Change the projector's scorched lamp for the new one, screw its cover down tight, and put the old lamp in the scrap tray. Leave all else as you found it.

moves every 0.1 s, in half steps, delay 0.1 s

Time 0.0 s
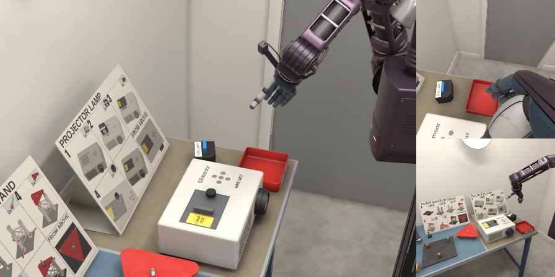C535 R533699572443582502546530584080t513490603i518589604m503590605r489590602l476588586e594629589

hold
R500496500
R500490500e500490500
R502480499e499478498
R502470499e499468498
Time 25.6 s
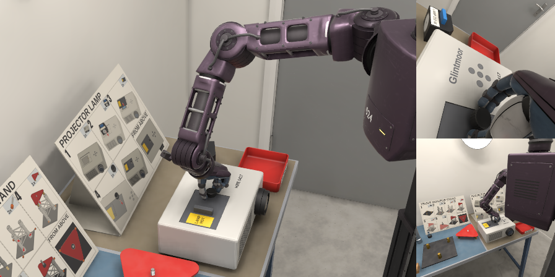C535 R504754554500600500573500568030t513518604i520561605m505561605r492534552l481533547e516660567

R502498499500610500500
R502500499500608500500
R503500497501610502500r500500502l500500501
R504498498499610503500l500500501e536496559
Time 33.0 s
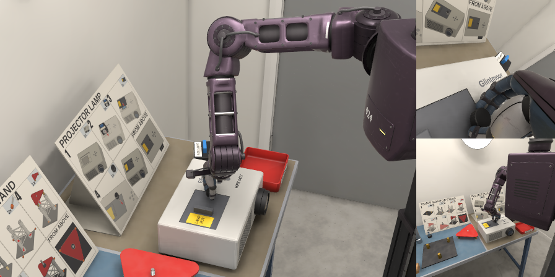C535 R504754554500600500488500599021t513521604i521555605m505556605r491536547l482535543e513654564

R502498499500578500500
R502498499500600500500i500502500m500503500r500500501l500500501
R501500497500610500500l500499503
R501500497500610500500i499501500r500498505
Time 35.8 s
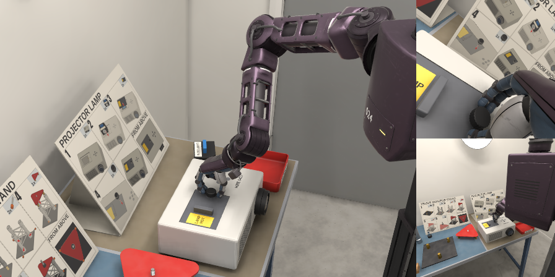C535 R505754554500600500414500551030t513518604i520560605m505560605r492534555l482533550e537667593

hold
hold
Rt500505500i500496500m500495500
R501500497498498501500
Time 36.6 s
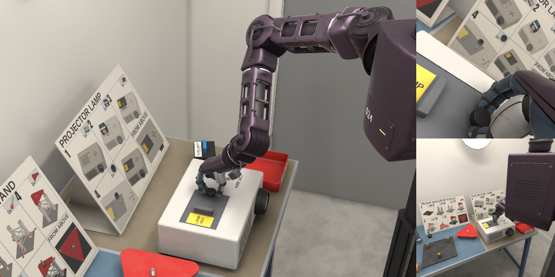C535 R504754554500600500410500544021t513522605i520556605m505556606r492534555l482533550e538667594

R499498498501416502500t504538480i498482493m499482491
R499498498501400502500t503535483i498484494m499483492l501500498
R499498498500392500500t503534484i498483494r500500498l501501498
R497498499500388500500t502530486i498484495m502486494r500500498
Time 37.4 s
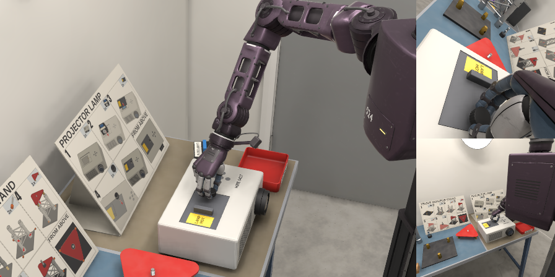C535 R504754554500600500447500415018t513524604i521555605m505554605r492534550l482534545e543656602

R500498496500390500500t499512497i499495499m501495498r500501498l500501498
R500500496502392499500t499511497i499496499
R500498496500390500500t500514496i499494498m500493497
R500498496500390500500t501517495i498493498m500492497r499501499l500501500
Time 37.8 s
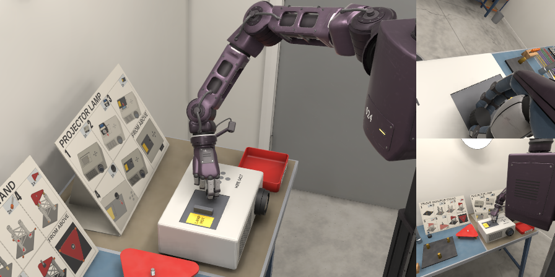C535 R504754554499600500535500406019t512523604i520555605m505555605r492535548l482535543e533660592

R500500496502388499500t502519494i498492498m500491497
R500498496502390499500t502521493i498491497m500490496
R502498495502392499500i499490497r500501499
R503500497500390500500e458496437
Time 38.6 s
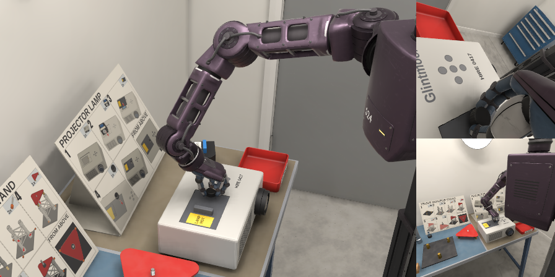C535 R504754554500600499595501532018t513524604i520555605m505555605r491536547l482535543e517660570

R504498498502392499500
R502498499500390500500
R502498499500390500500t502521492m500490496e487476479
R502498499501396502500t503522492i498490497
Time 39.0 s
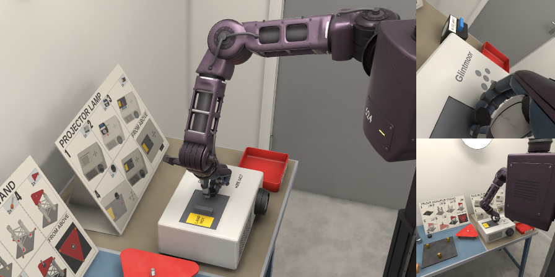C535 R504754554500600500531500595018t512524604i520555605m505554605r491536547l482535543e513655563

R502498499501414502500e497490499
R502498499500436500500m499489496e504496516
R502498499500464500500
hold
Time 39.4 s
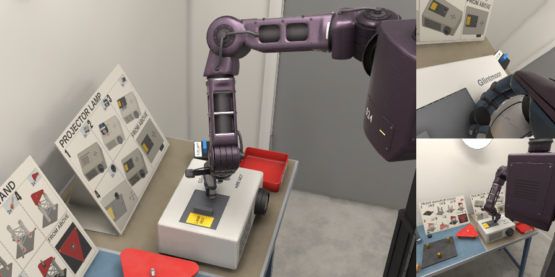C535 R505754554500600500484500599018t514524604i520555605m505554605r491536547l482535543e513654564

R501498497t501521493i498491497m500491496
hold
Rt501519494m501492497
hold
Ri499492498
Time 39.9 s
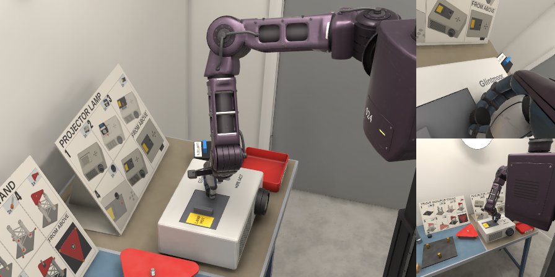C535 R505754554500600500483500598018t514524604i520555605m505554605r491536547l482535543e513654564

R502498499t500518494
hold
Rt500517495m500492497
Rm500493497
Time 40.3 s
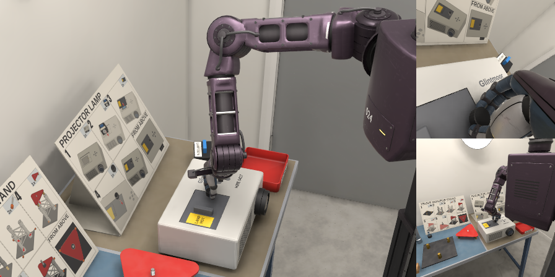C535 R505754554500600500483500598018t513523604i520555605m505554605r491536547l482535543e513654564

Rt500516495i499493498
Rt500509498i499496499m500496499
R501498497500504500500t500501500i500501500m500499500
R501498497500518500500t500498500i500502500m500502500
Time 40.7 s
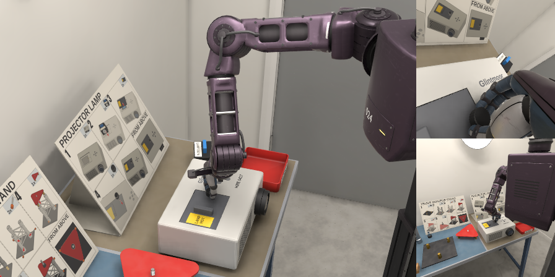C535 R505754554500600500483500599019t513523604i520555605m505554605r491536547l482535543e513654564

R501498497500540500500t500496500i500504500m500504500
R502500499500566500500t500496500i500504500m500504500
R502500499500590500500i500502500m500503500
R502500499500604500500i500501500m500502500r500499503l500498502
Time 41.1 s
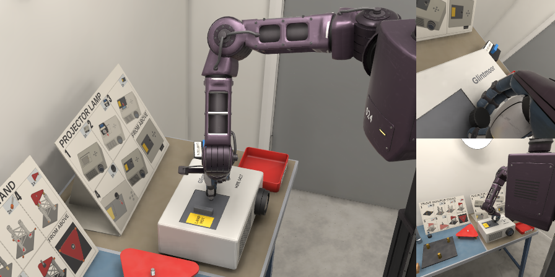C535 R505754554500600500512500599026t513519605i520559605m505558606r491536547l482535543e514655565

R502498499500610500500l500499502
R502498499500612500500i500501500r500498506l500498505
R502498499500610500500l500500503
R503500497500610500500r500500503
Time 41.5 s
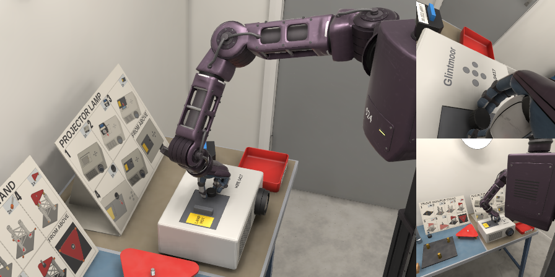C535 R504754554500600500580500560029t513518605i520560605m505560606r491535550l481534546e516660568

R503500497500610500500r500500502l501500501
R502498499498608501500r500500502l501500501
R503498501498610501500l500500501e533500553
R504498498500610500500l500500501
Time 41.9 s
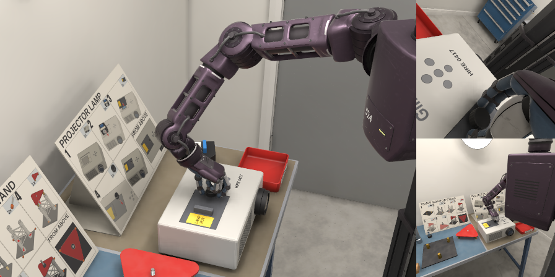C535 R504754554500600500596500473030t513518605i520561605m505560606r492534554l482534548e523663579

R504498498500610500500r500500501
R504500498498610501500
R504500498499610503500l500500501
R504498498501610502500
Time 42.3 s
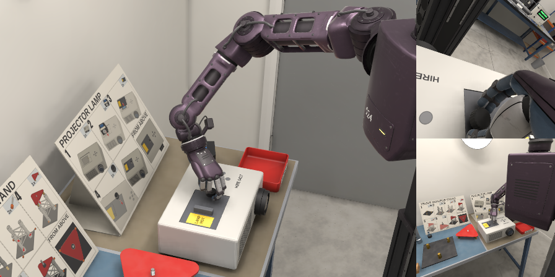C535 R504754554500600500544500410030t513518605i520561605m505560606r492534555l482533549e534661593

R503498497500610500500
R502498495498610501500l501499500
R504498494499610503500
R504498494499610503500
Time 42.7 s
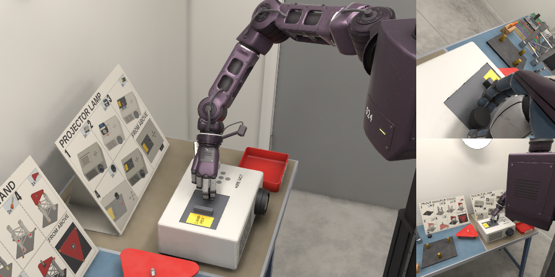C535 R504754555501600500474500403030t513518605i520561605m505560606r492534556l482533550e542658600

R502496495499608503500e504492505
R500498496500610500500e512518503
R504500500502610499500
R504500500502610499500
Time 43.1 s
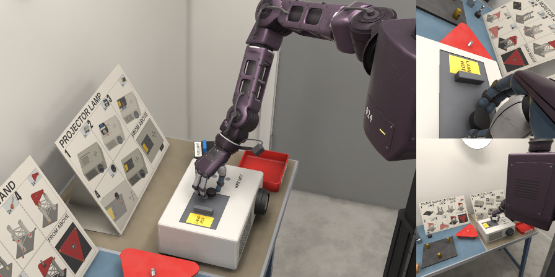C535 R504754554500600499412499453030t513518605i520561605m505560606r492534556l482533550e543657602

R499500498500608500500e473538468
R498500496501598502500
R498498496503578501500
R500500496502552499500e476516473
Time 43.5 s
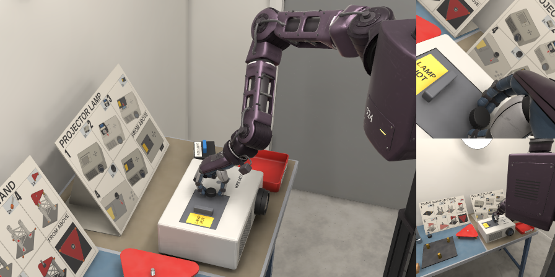C535 R505754554500600500407500537030t513518605i520561605m505560606r492534556l482533550e539667595

hold
R499498498501506502500
hold
hold
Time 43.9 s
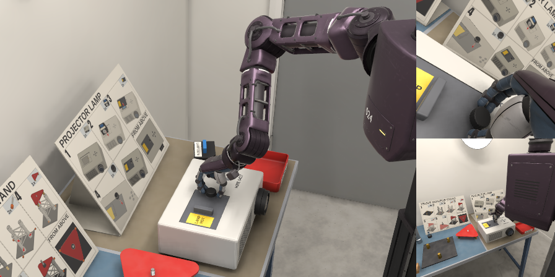C535 R505754554500600500414500552030t513518605i520561605m505560606r492534556l482533550e537667593

R499500498500498500500t500506500i500496500m500494500
R499500498500496500500
R500500500500492500500i500495500
R502498499500486500500t500501499i499500500
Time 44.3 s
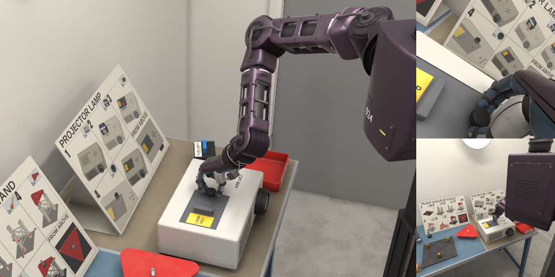C535 R504754554500600500413500549022t513522605i520557605m505556606r492534556l482533550e537667593

R502498499500466500500t501511497i499496499m500494497r500500499
R499500498500442500500t501519494i499492498m500490496r500500497l500500498
R499500498500416500500t501524492i499489497m499489495l501500498e525466533
R499498498500398500500t502525491m499488495l501500498
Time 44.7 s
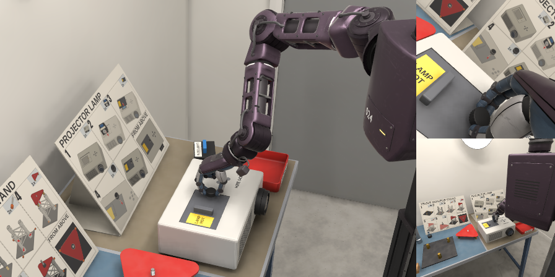C535 R504754554500600500402500520019t513523604i520555605m505554605r492534554l482533549e540665597

R499498498500390500500t502525490i498490497r500500498l501500498
R499498498500390500500t502526489i498489496r500500498
R498498496498390501500t501524490r500500498l500500498
R498498496498390501500t501522492i499490497m500489496r500500498l500500498
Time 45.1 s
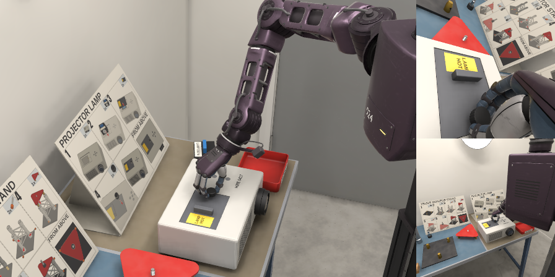C535 R504754554500600500424500435017t514524604i519555605m504554605r492534551l483533546e544657603

R498498496500390500500t500520493i499491498m501490496r500500498
R500498496500390500500t500518494i499492498m501491496r500500498l500501498e470510476
R500498496500390500500t500517494i499493498m500492496r500501498
R502500495502388499500t499515495i499494498m500493497
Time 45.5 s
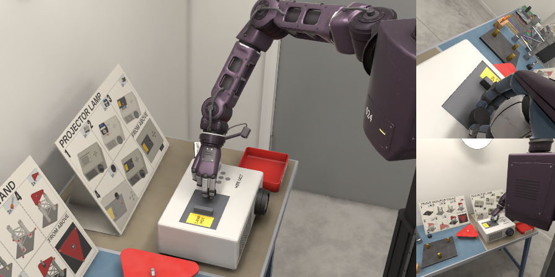C535 R504754554499600500486500401018t513524604i520556605m505554605r492534549l482533544e540657600

R502498495502388499500t499513496i499495498l500501499
R502498495502388499500t500515495i499493498m500492497r500501499
R502498495500390500500t501519493i499492497m500490496
R503498497500392500500t501522492i499491497m500489495l500501500
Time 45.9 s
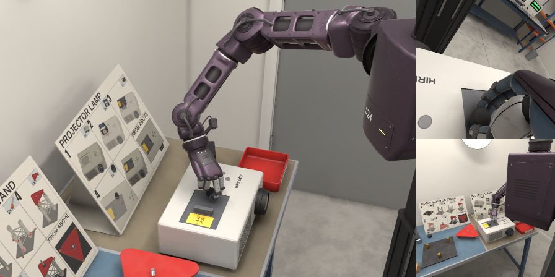C535 R504754554499600500571500429018t513524604i519556605m505555605r492535548l482534543e527661585

R503498497502390499500t501523491i499490497m500488495r499501499
R503498497502388499500t502525490i499489497m499487494
R503498497502390499500e463492442
R506498498502390499500
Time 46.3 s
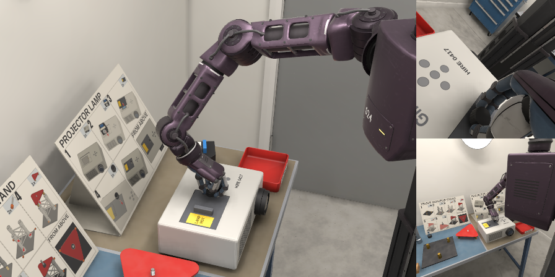C535 R504754554500600499600500494018t513524604i520555605m505554605r491536547l482535543e521662575

R504498498500390500500t502523491i498490497m500488495
R504498498500390500500t501522492m500489496
R504498498501390502500t501521493i499491498m500490496
R504500498501392502500t501519493
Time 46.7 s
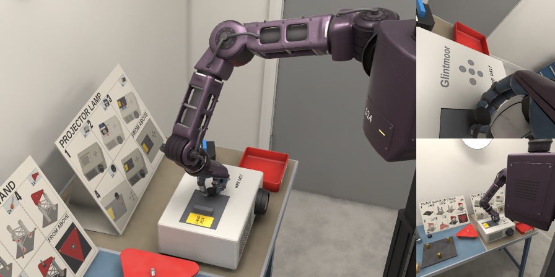C535 R504754554500600500572500569018t512524604i520555605m505554605r491536547l482535543e515658567

R504500498500404500500t501518494i499492498m500491496
R502498499500416500500t501517495i499493498
R502498499500430500500t501515495i499494498m500492497
R502496499500444500500e505502513
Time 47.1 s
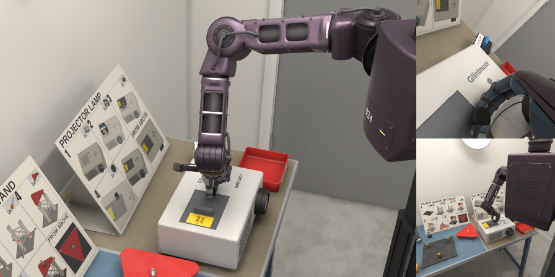C535 R504754554500600500512500599018t512524604i520555605m505554605r491536547l482535543e513654564

R504494498501458502500
R502494499501470502500t501517495i498493498m500491497
Rt502520493i498491497m500490496
R501498497500496500500t502521492m500489495
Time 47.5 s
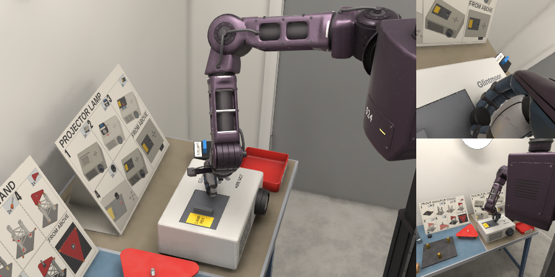C535 R505753554500600500483500599018t512524604i520556605m505555605r491536547l482535543e514653566

Rt502522492i499489497m500488495
hold
R502496499t502521493i499490497m500489496
R502482499t502517495i498492498m500491497
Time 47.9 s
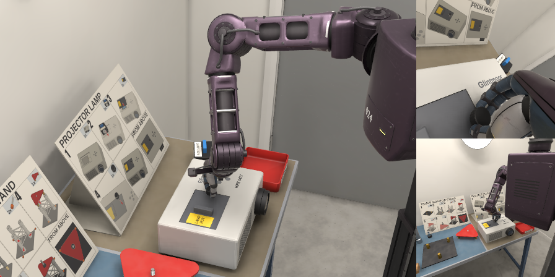C535 R504753554500600500482500598018t512524604i520555605m505555605r491536547l482535543e514653566

R502470499501502502500t501515496i498493498m500492497
R503474501500514504500t501513496i499494498m500493497
R502484506499530507500t501512497m500493498
R501492513495554515500t501511497i499495499
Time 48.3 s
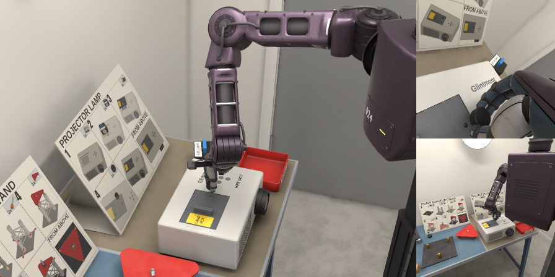C535 R505748555498600499490500599018t512524604i520555605m505555605r491536547l482535543e514650568

R501498517489572520500t501510497m500494498
R502500521484586524500i499496499
R503500523480592524500t501510498
R504500524475592523500t501509498
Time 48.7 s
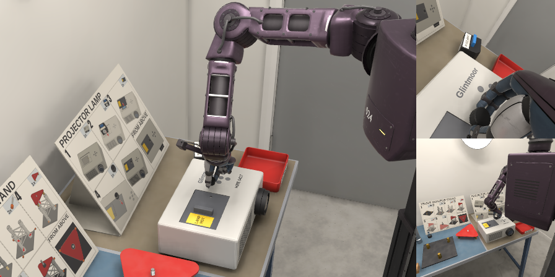C535 R504748559482598496543512590019t512523604i519556605m505555606r491536547l482535543e518651575

R503502523471590523500e555510574
R503502523465588521500e567516578
R503500523461586521500m501495498e576510577
R503500523457584520500e574500569
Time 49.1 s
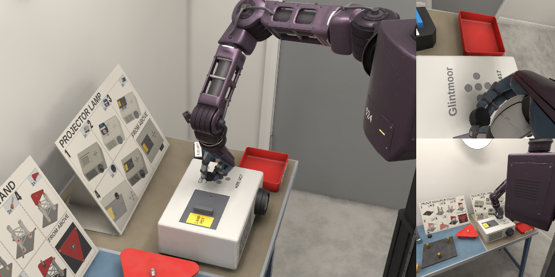C535 R503748564460591492586541530019t513523604i520555605m505554606r491536547l482535543e533654594

R503500523452584520500m500495498
R502502521448580520500
R502502521443576520500
R501500519446566516500
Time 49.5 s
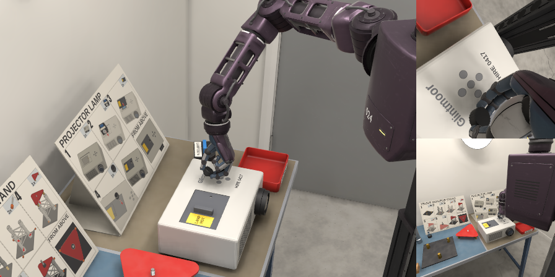C535 R503748569444582490580550468019t513523604i520555605m505555606r491536547l482535543e544653604

R503500516450556515500
R501502513453548513500e551518518
R501502513453544513500e547524513
R501502513454542510500e540528507
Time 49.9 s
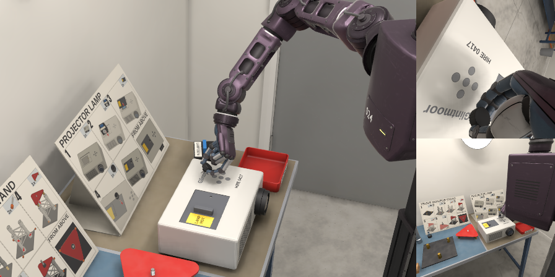C535 R503748573431571487549533419019t513523604i520555605m505555605r491536547l482535543e559656610

R500502511453542511500e534530503
R501502513446544512500
R497504514445544512500
R499514513457532512500
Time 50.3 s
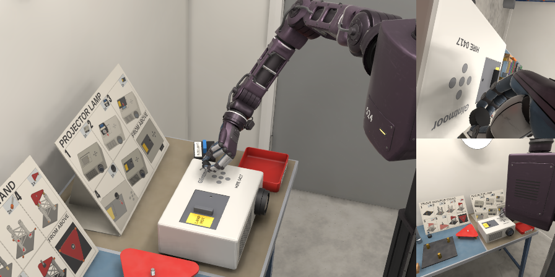C535 R502748576423562485523505403019t513523604i520555605m505555605r491536547l482535543e564661610

R500524506473520507500
R500528500488510503500
R500524496
R500514496500500500500
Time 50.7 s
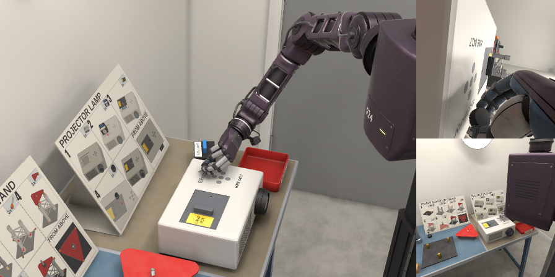C535 R502753578418556486510489401019t513523604i520555605m505555605r491536547l482535543e566671607

hold
hold
hold
Rt501507499i500497500m500496499
Rt501502500i500499500m500499500
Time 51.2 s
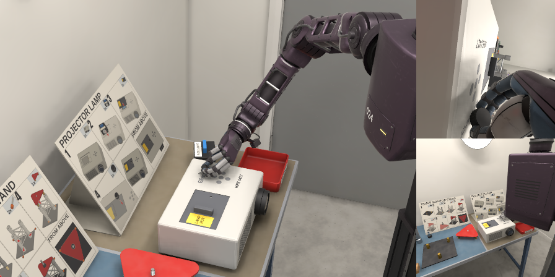C535 R502754578418556485510488401019t512523604i520555605m505555606r491536547l482535543e566672607

Rt500499500i500501500m500501500
Rt500497500i500503500m500503500
Rt500495500i500505500m500505500
Rt501492500i500509500m500510499r500500503l500498502
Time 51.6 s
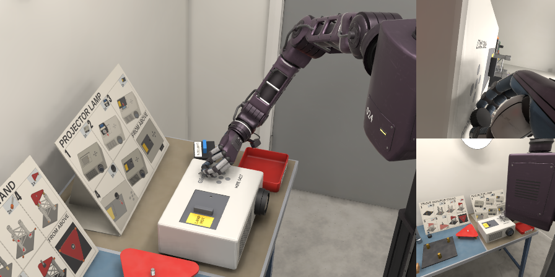C535 R502754578418556485510488401023t511521605i520557605m505557606r491536547l482535543e566673607

Ri500506500m500507499r500499503l500499502
Rt501496500r500498506l500498505
Rr500500503l500500503
Rr500500503
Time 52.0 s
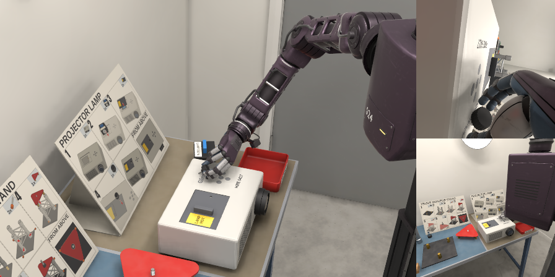C535 R502754578418556485510488401038t512514605i520564605m505565605r491535550l481534546e566673607

Rl501500501
Rr500500502l501500501
Rl500500501
Rl500500501
R499496498l500500501
R499480498r500499501
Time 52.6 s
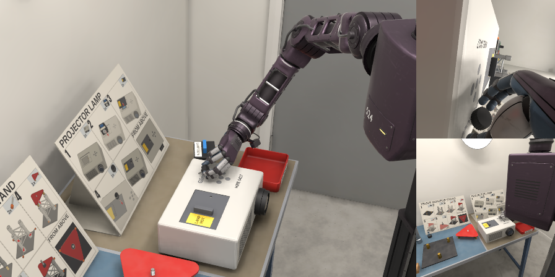C535 R502754578418556485510488401038t512514605i520564605m505565605r491535554l481533549e566672607

R500462496499500498500
R500464480499502487500
R497474462497506473500
R493486436497510456500
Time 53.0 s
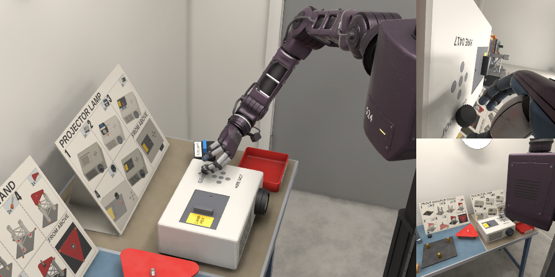C535 R502748575422561486508487401038t512514605i520564605m505565605r491534555l482533549e566664610

R489494418496512443500
R490496420498514444500
R490496430499514451500
R493498436500514452500
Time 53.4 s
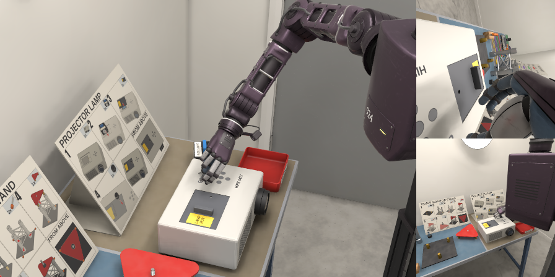C535 R501748562446583490495486401038t512514605i520564605m505565605r491534555l482533549e560662609

R491498437500514454500
R489496437501514456500
R491498437503516455500e410464451
R492504445505514461500
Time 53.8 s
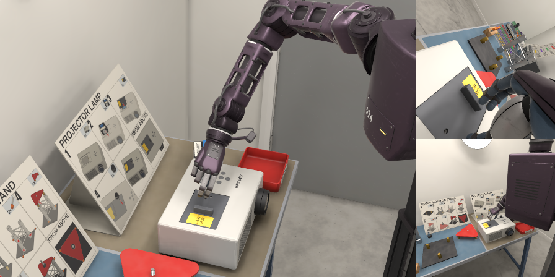C535 R500748548475597495481490402038t512514605i520564605m505565605r491534555l482533549e544657602

R493514457506512467500
R497524471503508477500
R501532487502504490500
R505528496
